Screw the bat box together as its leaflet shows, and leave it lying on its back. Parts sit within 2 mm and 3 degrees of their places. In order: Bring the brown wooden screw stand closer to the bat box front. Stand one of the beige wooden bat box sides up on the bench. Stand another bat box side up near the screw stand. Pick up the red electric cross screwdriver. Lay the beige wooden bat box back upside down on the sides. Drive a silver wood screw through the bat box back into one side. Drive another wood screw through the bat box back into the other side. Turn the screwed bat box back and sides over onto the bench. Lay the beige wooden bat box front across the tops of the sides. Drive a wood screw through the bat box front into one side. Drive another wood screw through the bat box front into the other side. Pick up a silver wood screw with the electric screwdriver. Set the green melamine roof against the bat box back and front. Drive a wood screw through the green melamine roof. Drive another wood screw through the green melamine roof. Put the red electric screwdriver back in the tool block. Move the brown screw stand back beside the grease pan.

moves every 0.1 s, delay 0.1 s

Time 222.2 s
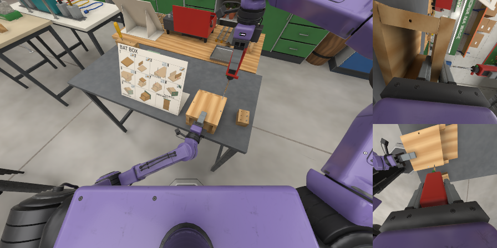C560 R539572359505600495541502591046e583525294 L522632343539500592500400500022e424637258 E500560

R438504506502498501500
R440505506502498501500
R451510505502498500500
R464515504
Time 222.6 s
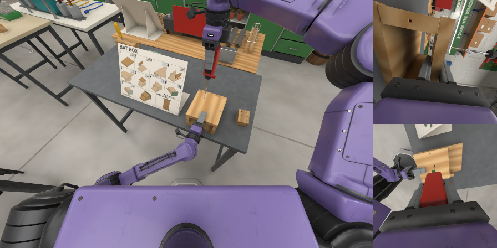C560 R517574360504600497539501592046e568527300 L522632343539500592500400500022e424637258 E500560

R482513503
R493507502
hold
hold
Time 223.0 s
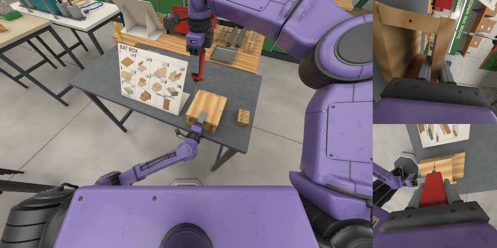C560 R509578361504600497538501592046e564529301 L522632343539500592500400500022e424637258 E500560

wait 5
R501499500
hold
hold
hold
R499504500
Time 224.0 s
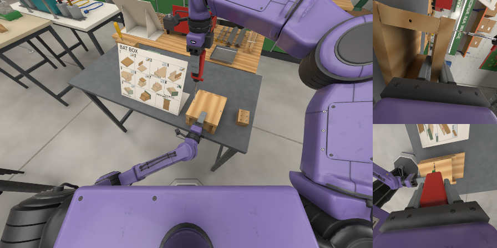C560 R510578361504600498538501592046e565529301 L522632343539500592500400500022e424637258 E500560

R498508500500500501500
R498510500
R499508501
R500507500
